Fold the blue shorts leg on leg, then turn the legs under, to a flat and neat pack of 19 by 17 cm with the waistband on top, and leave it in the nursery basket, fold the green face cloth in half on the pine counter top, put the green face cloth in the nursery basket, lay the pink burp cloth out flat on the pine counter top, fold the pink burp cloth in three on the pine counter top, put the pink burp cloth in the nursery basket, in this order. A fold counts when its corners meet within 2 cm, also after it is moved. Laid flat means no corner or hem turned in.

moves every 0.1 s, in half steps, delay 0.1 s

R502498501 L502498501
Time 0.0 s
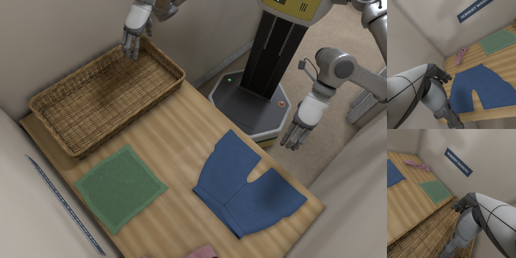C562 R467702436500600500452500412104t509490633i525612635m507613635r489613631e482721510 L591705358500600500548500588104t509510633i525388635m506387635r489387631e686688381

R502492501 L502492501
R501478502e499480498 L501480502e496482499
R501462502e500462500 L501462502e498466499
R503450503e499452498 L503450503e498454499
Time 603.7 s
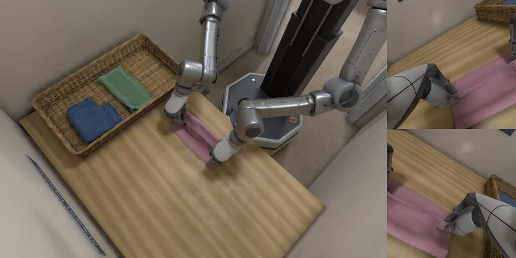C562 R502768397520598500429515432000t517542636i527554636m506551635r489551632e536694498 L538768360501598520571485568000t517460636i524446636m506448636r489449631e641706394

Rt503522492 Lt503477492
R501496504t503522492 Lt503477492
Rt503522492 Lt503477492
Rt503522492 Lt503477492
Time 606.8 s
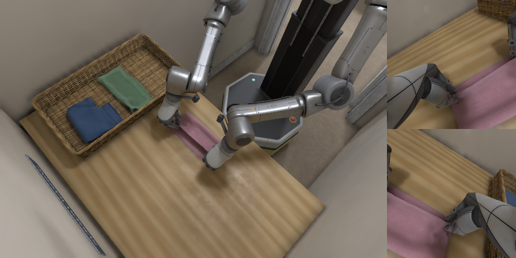C562 R498768393529595509431528433000t517542636i527554636m506551636r489551632e545676474 L534768357510595529570473566000t517460636i524446636m506448636r489449631e629699391

Rt503522492 Lt503477492
Rt503522492 L501498504t503477492
Rt502517494i496492497m500499498r500504500 Lt502483493i499507497m501502497r500496500
Rt500501497i499508501m500512500r500512501 Lt500498497i501493501m501490500r500488501
Rt498486498i499518500m500518500r500521500 Lt498512499i500481501m501477502r500478501
Rt497482499i500519500m500522501 Lt498515499i500478500m500482500r500483500
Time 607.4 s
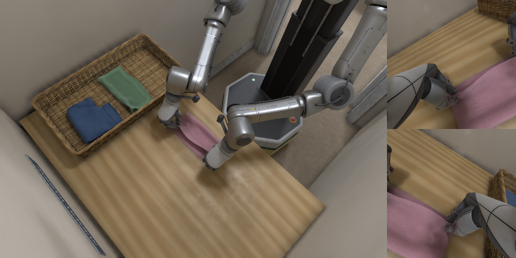C562 R498768393529595509431528433000t517543634i525557637m506557635r489559632e545676474 L534768357510595529570473566000t517459634i525445636m507442635r489441632e629699391

Ri499517499m500515500r500508499 Li500483498m500487499r500492499
Rt499493500i500508499r500506500 Li500492499r500494499
Li500498500
Rr500504500
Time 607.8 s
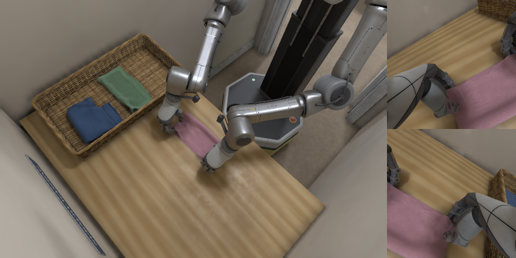C562 R498768393529595509431528433034t514526634i525576636m506576635r489574632e545676474 L534768357510595529570473566034t514474634i525424636m507424635r488426631e629699391

hold
hold
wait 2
R503496512e487508514 L502496499
R498494515498500501500e474520534 L505496495498500501500
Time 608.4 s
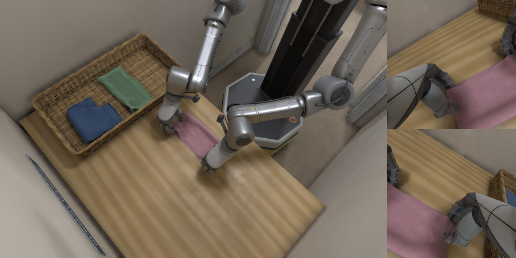C562 R498768393529595509431528433035t514525634i525576636m506576635r489577631e545676474 L534768357510595529570473566035t514475634i525424636m507424635r488424631e629699391

R491492519497500503500e467524545 L507496490497500503500
R491490521495500504500e466522543 L509496489497500503500
R493492521495500504500e471516539 L514494490497500503500
R491492521495500504500 L516494489495500505500
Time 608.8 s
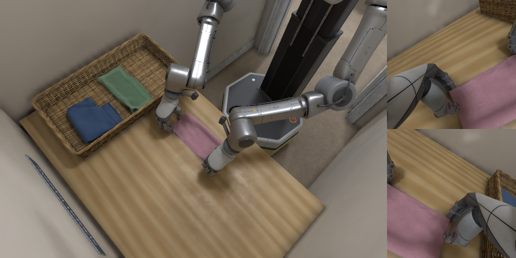C562 R496768395527596507430525433035t514525634i525576636m506576635r489577631e537681483 L535768354508596527570475567035t514475634i525424636m507424635r488424631e631699391

R491492521495500505500 L516492489495500505500
R489490522493500506500 L516490489495500505500
R493490519493500506500 L514490490493500506500
R495486514493500506500 L511488495493500506500
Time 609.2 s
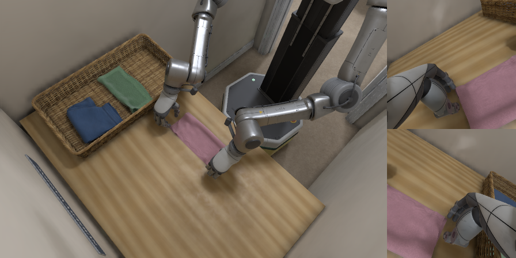C562 R493766398523597503429519432035t514525634i525576636m506576635r489577631e531685493 L538766351504597523571480568035t514475634i525424636m507424635r488424631e636701390

R499484511495500505500 L510484497493500506500
R501482510495500505500 L510482499493500506500
R503480510495500505500 L508478500493500506500
R507478509495500505500 L509478502493500506500
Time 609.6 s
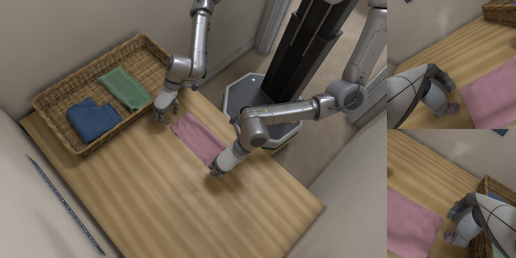C562 R492763400518598500428513432035t514525634i525576636m506576635r489577631e528687500 L540763350500598518572487569035t514475634i525424636m507424635r488424631e641702389

R507476509496500507500 L509478504493500504500
R507478509496500507500 L510476506493500504500
R505476509495500505500 L508474506495500504500
R504476507497500505500e499506511 L507476504495500504500
